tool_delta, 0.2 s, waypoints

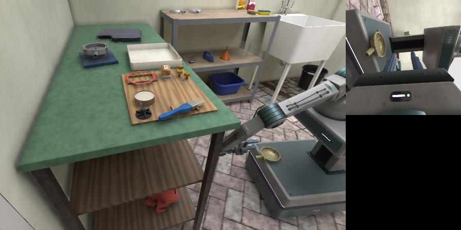R 514 805 797, 98 1 20, 1 -100 -1, 40. Base. Camera 1195, 2 60 80, 100 -3 0

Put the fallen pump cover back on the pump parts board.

R500477500 B500500500
